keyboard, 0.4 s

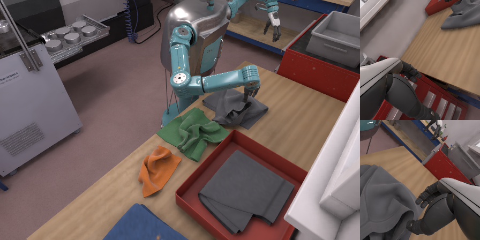R 340 730 823, 1 100 2, 66 -2 75, 40, tips 15 19 125, 21 74 125, 4 75 125. L 572 685 1352, 0 100 0, -36 0 93, 83, tips 15 3 125, 21 -96 126, 4 -96 125. Base. Camera 867, 0 74 68, 100 0 0

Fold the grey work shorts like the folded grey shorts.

R> d15 f3 w13 i1 l1 x15 thumb 0 10 -2 index 0 -9 -1 middle 0 -5 -1 L> x1
